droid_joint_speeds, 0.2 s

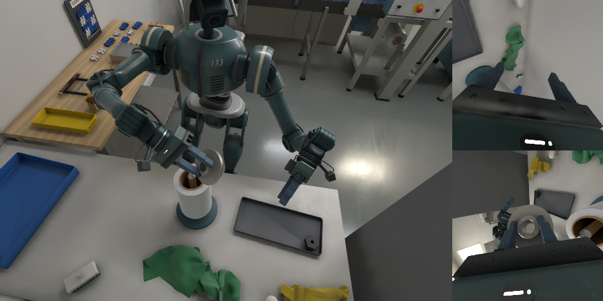R joints 96 7 -73 62 -63 62 40, 538 149 411, 1 81 -58, 24 -57 -79, 42. L joints 21 35 25 113 -119 92 83, 500 384 292, 76 -33 -56, 58 -4 81, 92. Torso joints 429. Base. Camera 855 284 938, -59 -14 -80, -27 96 3

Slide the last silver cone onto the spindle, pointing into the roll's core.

[0.19, 0.07, -0.15, 0.22, -0.24, 0.11, -0.16, 0.70, 0.03, 0.33, -0.16, -0.58, 0.05, 0.22, -0.44, 0.16, -0.002, 0.000, 0.000, 0.00]
